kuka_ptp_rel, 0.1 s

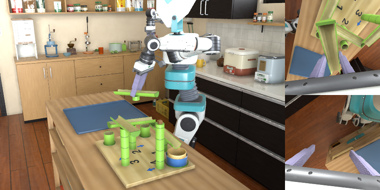R joints 146 63 -106 121 -51 106 -120, 299 -270 374, 0 0 -100, 0 100 0, 128. L joints 70 137 -68 107 -61 78 138, 197 596 271, 33 -9 -94, 25 97 0, 43. Torso joints 387. Base. Camera -137 1858 656, 22 -93 -29, -97 -23 -1

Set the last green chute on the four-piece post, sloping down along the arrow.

R: PTP_REL {A1 -0.08, A2 0.02, A3 -0.05, A4 0.11, A5 -0.09, A6 -0.11, A7 0.03}
L: PTP_REL {A1 -0.34, A2 0.65, A3 -0.45, A4 -2.56, A5 -0.19, A6 -0.04, A7 0.76}
L: GRIP(34.7)
SET_torso({t1 0.9})
